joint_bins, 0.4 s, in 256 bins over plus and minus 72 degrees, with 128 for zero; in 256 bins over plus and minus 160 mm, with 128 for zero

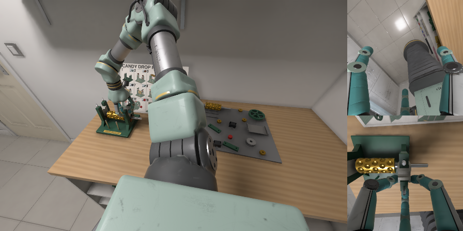R joints -26 127 -14 99 -72 57 16, 376 -557 131, -2 -4 -100, -86 51 0, 26, tips 0 -24 147, 18 10 147, -16 9 145. L joints 129 10 -94 75 -99 128 -68, 453 12 433, 0 0 -100, 0 -100 0, 142, tips 0 82 147, 71 -41 147, -71 -41 147. Torso joints 401. Base. Head -80 42. Camera 41 -85 582, 13 -73 -67, -98 -18 0

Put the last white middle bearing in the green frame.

124 127 129 128 127 125 131 40 128 128 128 128 128 128 128 128 128 128 128 128 128 128 128 128 255 128 128 128 128 128 128 128 128 128 128 128 128 128 128 128
